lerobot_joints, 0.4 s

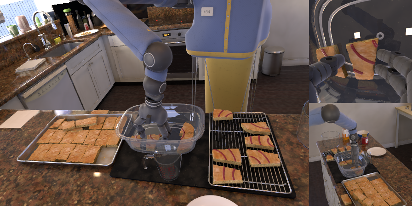R joints 105 17 -123 100 -71 6 72, 757 -92 45, 3 -21 -98, -13 97 -21, 56, tips 0 -40 176, 15 38 178, -15 38 178. Torso joints 785. Base. Camera 1229 299 615, -67 -49 -55, -50 85 -15
{"j1.pos": 105.4, "j2.pos": 16.9, "j3.pos": -122.9, "j4.pos": 100.0, "j5.pos": -71.5, "j6.pos": 5.9, "j7.pos": 72.0, "grip.pos": 37, "thumb_x.pos": 0.0, "thumb_y.pos": -40.1, "thumb_z.pos": 176.5, "index_x.pos": 15.2, "index_y.pos": 38.4, "index_z.pos": 178.0, "middle_x.pos": -15.2, "middle_y.pos": 38.5, "middle_z.pos": 177.7, "t1.pos": 785.0, "forward.pos": 0.0, "left.pos": 0.0, "turn_left.pos": 0.0}

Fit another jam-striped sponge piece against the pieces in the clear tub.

{"j1.pos": 106.0, "j2.pos": 17.7, "j3.pos": -124.2, "j4.pos": 99.3, "j5.pos": -70.8, "j6.pos": 6.2, "j7.pos": 70.4, "grip.pos": 37, "thumb_x.pos": 0.0, "thumb_y.pos": -40.5, "thumb_z.pos": 176.5, "index_x.pos": 15.2, "index_y.pos": 38.6, "index_z.pos": 178.0, "middle_x.pos": -15.2, "middle_y.pos": 39.1, "middle_z.pos": 177.7, "t1.pos": 785.3, "forward.pos": 0.0, "left.pos": 0.1, "turn_left.pos": 0.0}
